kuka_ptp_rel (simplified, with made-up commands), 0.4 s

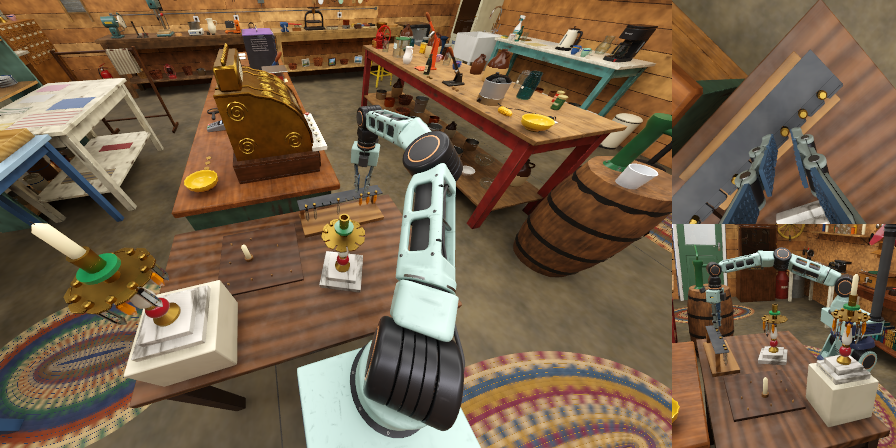R joints 36 69 53 50 -49 79 33, 672 -181 945, -1 1 -100, -49 -87 0, 21. Torso joints 387. Base. Camera -3 114 1522, 65 -18 -74, -27 -96 0

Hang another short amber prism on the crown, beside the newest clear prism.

PTP_REL {A1 -0.02, A2 0.11, A3 -0.08, A4 -0.03, A5 -0.02, A6 -0.11, A7 -0.02}
